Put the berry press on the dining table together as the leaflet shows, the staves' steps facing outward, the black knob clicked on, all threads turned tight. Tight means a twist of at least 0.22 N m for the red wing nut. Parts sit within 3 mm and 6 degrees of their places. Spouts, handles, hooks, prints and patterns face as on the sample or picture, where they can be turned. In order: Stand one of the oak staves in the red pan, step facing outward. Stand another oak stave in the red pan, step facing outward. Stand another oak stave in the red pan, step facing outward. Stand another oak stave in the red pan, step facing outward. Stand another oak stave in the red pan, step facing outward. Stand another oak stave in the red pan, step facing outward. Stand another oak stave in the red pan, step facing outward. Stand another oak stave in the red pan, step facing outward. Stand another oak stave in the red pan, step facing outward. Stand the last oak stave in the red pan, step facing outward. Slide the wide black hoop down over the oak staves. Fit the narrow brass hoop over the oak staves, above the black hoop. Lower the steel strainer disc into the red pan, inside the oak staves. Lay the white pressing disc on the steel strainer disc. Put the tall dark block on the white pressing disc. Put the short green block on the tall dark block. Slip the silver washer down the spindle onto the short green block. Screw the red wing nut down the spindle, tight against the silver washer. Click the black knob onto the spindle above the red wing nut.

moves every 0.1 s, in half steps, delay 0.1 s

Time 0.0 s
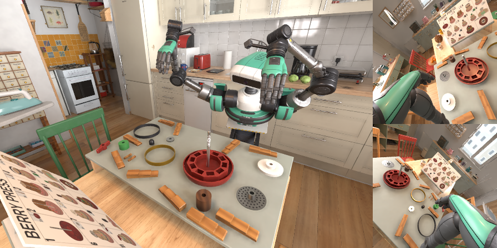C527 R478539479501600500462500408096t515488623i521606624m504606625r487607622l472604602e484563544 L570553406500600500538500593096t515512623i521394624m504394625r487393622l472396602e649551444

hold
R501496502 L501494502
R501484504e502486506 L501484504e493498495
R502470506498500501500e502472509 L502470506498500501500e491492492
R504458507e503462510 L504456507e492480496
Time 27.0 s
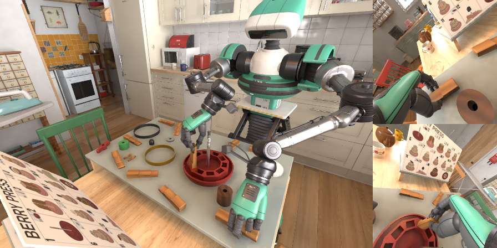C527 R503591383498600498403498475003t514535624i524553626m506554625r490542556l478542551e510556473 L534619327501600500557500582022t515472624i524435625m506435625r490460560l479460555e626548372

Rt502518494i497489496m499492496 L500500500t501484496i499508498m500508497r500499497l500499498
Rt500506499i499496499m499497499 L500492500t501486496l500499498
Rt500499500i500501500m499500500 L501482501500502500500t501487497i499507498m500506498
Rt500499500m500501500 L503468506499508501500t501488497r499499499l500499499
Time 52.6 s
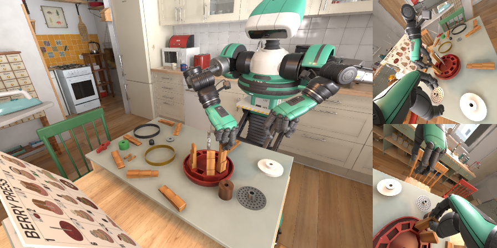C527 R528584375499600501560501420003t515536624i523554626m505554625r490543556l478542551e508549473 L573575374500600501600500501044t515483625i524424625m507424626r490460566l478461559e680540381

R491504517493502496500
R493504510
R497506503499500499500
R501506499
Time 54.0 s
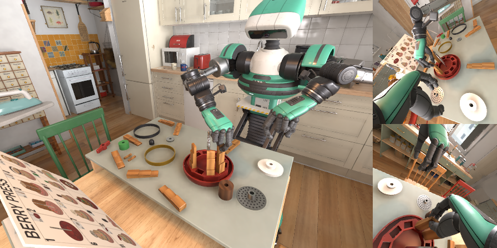C527 R527587377502600497559496419004t515536624i523554626m505554625r490543556l478542551e505553479 L573575374500600501600500501044t515483625i524424625m507424626r490460566l478461559e680540381

R500508500
R500514500
R500518500
R500518500
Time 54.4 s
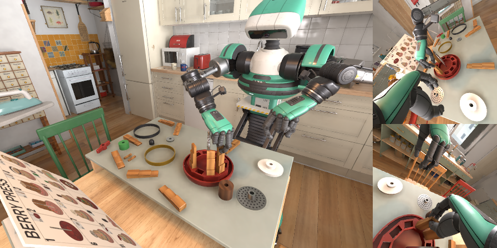C527 R527589377502600497559496419004t515536624i523554626m505554625r490543556l478542551e505554479 L573575374500600501600500501044t515483625i524424625m507424626r490460566l478461559e680540381

R500514503
hold
R500500500
hold
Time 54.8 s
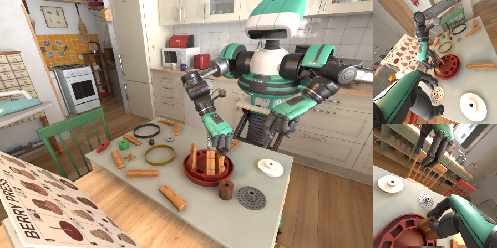C527 R527592377502600497559496419004t515536624i523554626m505554625r490543556l478542551e505555479 L573575374500600501600500501044t515483625i524424625m507424626r490460566l478461559e680540381

hold
Rt501516495i499489496m500493497 Lt500498500i500501500m500501500
Rt500505499i500496499m500497499 Lt500493499i500503500m500503499
Rt500499500i500501500m500501500 Lt500498500i500502500m500502500
Ri499502500m500501500
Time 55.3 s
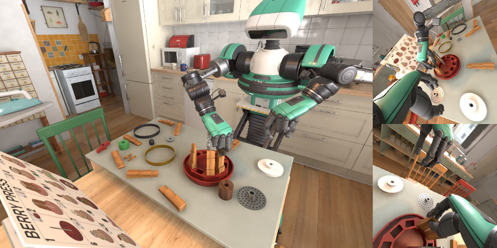C527 R527591377502600497559496419004t514535624i524554626m506555626r490543556l478542551e506555479 L573575374500600501600500501041t515481625i524425625m507425625r490460566l478461559e680540381

Rt500499500i499502500m500502500 Lt500502500
Rt500498500i499502500m500503500
Rt500495500i499507500m500507500r500499501l500499501 L500498500
Rt501489500i500513500m500512500r500498504
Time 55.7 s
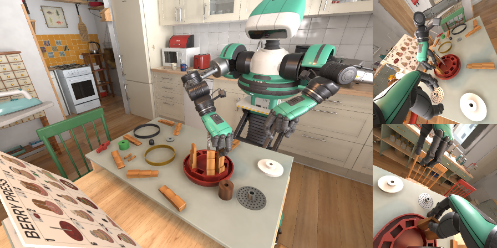C527 R527592377502600497559497419009t514533624i523556626m506557626r490543556l478542551e506555479 L573575374500600501600500501040t515481624i524426625m507426625r490460566l478461559e680540381

Rt501485500i501517500m500515500r500499504l500499504
Ri501514499m500514500r500499507l500499503
Rt500494500l501499506
Rm501504500r500499505
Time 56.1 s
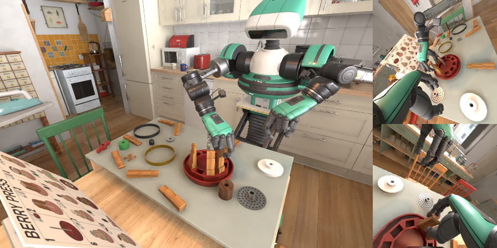C527 R527592377502600497559496419039t515519624i523573626m506573626r490541561l478540554e506555479 L573575374500600501600500501040t515481624i524426625m507426625r490460566l478461559e680540381

Rl501499504
Rl500500502
hold
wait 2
R500492500
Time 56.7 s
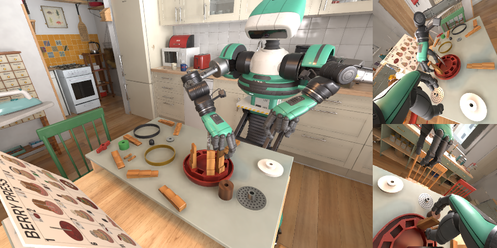C527 R527592377502600497559496419044t515517624i523576625m507576626r490540566l479539559e506555479 L573575374500600501600500501040t515481624i524426625m507426625r490460566l478461559e680540381

R501482501
R506472506 L500500500
R511468511501498499500
R528476523504498496500
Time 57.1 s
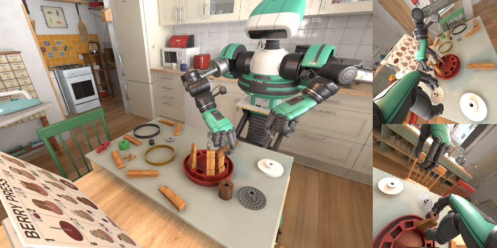C527 R528588378502600497559496419044t515517624i523576625m507576626r490540566l479539559e505554479 L573575374500600501600500501040t515481624i524426625m507426625r490460566l478461559e680540381

R545490534506496494500e487498516 L499500501
R563514550509494492500e486510525 L494498508504508501500
R575532561511492492500 L486492517506516503500
R573542571513492490500 L473488530511530506500
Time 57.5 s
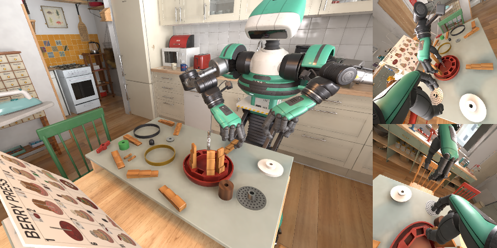C527 R538587386506600501561497421044t515517624i523576625m507576626r490540566l479539559e503554482 L573575375500600503600500498040t515481624i524426625m507426625r490460566l478461559e679540380

R565546577511492489500 L462484541516544507500e453510476
R548546585511492489500 L449480554521558510500e429516469
R532546592511490489500 L440478559523566511500e414524467
R515544600511490489500 L436476563525570511500e393528468
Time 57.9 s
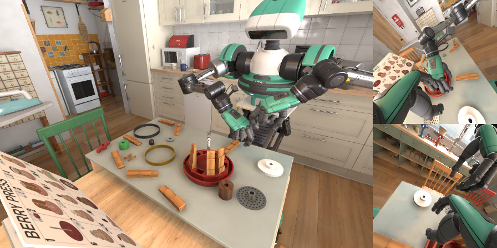C527 R551597402512599510566499425044t515517624i523576625m507576626r490540566l479539559e500561491 L564572385497599515593508465040t515481624i524426625m507426625r490460566l478461559e670542376

R505546602511492492500 L438478565525570511500
R501542592511492492500 L436478566525570511500
R500538574510494493500 L436478563525568511500
R498528549506496494500 L442480558523562511500
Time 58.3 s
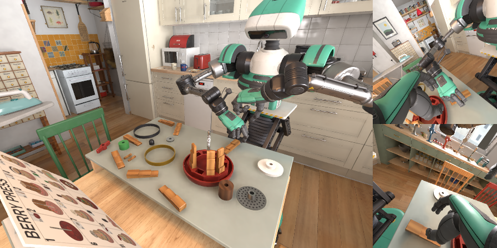C527 R552606422518597517570500429044t515517624i523576625m507576626r490540566l479539559e497566506 L551567399502594533564525427040t515481624i524426625m507426625r490460566l478461559e646548371

R498518527503498497500 L452482551518552510500
R500508511501498499500 L467488535513538507500
R501506504 L482492521508522503500
R501502501 L490496510504510501500
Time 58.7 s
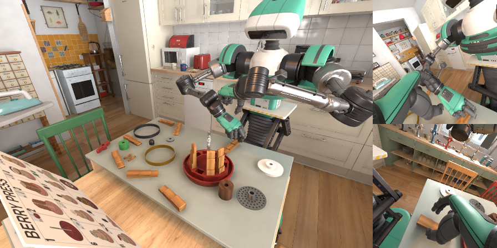C527 R552609428519596519571500430044t515517624i523576625m507576626r490540566l479539559e497568512 L542564408509590543535537414040t515481624i524426625m507426625r490460566l478461559e623552374

L496498504501504501500
L499500501500502500500
hold
hold
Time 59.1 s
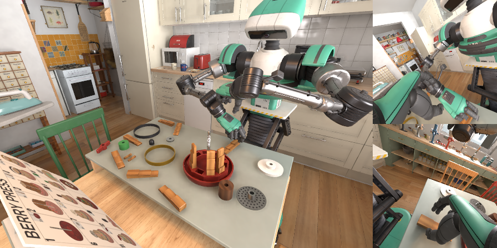C527 R552610428519596520571500430044t515517624i523576625m507576626r490540566l479539559e497568512 L541563409510589544532539414040t515481624i524426625m507426625r490460566l478461559e620552375

R503510503
R506522506e501502504
R507534507
R507536507501500501500
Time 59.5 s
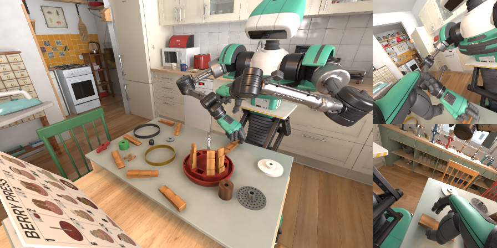C527 R553613428519596520571500430044t515517624i523576625m507576626r490540566l479539559e497569512 L541563409510589544532538414040t515481624i524426625m507426625r490460566l478461559e620552375

R507532507
R504520504500500500500
R501510501
hold
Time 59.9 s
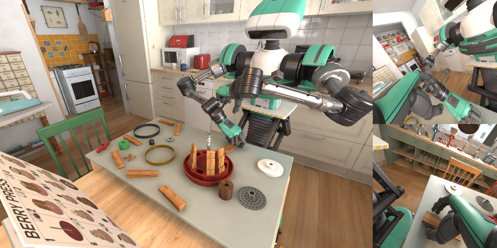C527 R554618429519596520571501430044t515517624i523576625m507576626r490540566l479539559e498570513 L541563409510589544533538414040t515481624i524426625m507426625r490460566l478461559e620552375

hold
Rt500503500i500498500m500497500
Rt500509500i500492500m500491500
Rt500511500i501489500m500488500
Rt501513497i500494499m499494498r500500499l500500499
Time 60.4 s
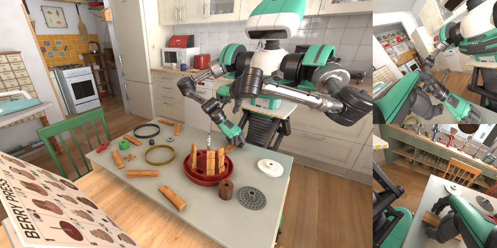C527 R554618429519596520571501430034t515523625i523571625m507571626r490540566l479539559e498571513 L541563409510589544533538414040t515481624i524426625m507426625r490460566l478461559e620552375

Rt503532489i498485496m499485494r500500497l500500498
Rt504537484i498482494m499482492l501500497
Ri498481494m499481492r500500497
Rt504535484i498480493r500500497l501501498
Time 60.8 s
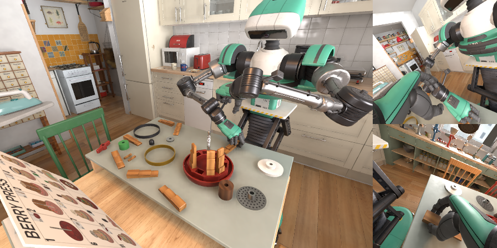C527 R554619429519596520571501430022t515530623i524567625m507567625r490540563l479539557e498571513 L541563409510589544533538414040t515481624i524426625m507426625r490460566l478461559e620552375

Rt504533485i497482494m499482492l500500498
Rt503530487i498484495m499484493r500500497l500500498
Rt502526489i498486495m499486494r500500497l500500498
Rt502524491i498487496m499487495l500501498
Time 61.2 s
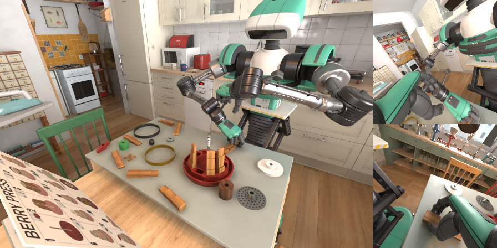C527 R554618429519596520571501430022t515530624i524567625m506567625r491540560l479540554e498571513 L541563409510589544533538414040t515481624i524426625m507426625r490460566l478461559e620552375

Rt502523492r499501498l500501498
Rt502522493i499488497m500488496l500501498
Rr500501498
Rt502522492i499489497m500489496r500501499l500501499
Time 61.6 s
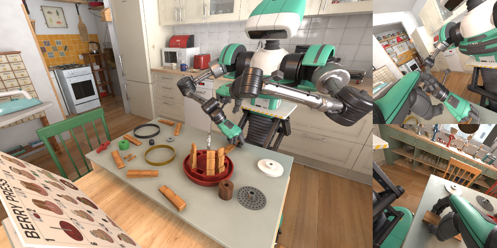C527 R554618429519596520571501430023t515529624i523567625m506566625r490541557l478541552e498571513 L541563409510589544533538414040t515481624i524426625m507426625r490460566l478461559e620552375

Rl500501499
Rt502520493i499490497m499490496r500502499
R500492500t502521493
R499482501t502523492i499489497m499489496
